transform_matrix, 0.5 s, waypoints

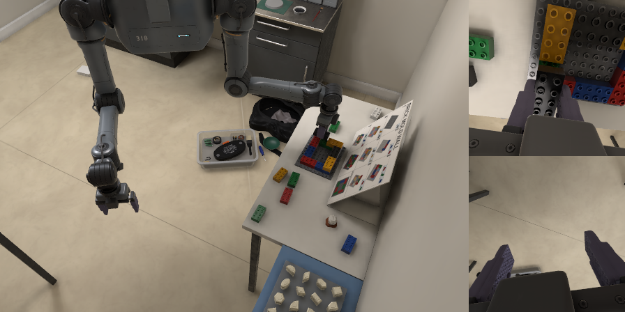R 469 -205 119, 0 0 -100, 0 -100 0, 94. L 151 587 77, 0 0 -100, 82 -57 0, 30. Base. Camera 1117 143 1193, -62 5 -79, 9 100 -1
right matrix: 1.000 0.000 0.000 0.469 0.000 -1.000 0.001 -0.205 0.000 -0.001 -1.000 0.119; gripper: 0.094
left matrix: 0.574 0.819 0.002 0.151 0.819 -0.574 -0.001 0.587 0.000 0.003 -1.000 0.077; gripper: 0.030
base: 0.000 0.000 0.000

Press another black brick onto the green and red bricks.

right matrix: 1.000 0.000 -0.001 0.469 0.000 -1.000 0.000 -0.206 -0.001 0.000 -1.000 0.119
left matrix: 0.571 0.821 0.001 0.151 0.821 -0.571 0.001 0.588 0.002 0.000 -1.000 0.070; gripper: 0.000
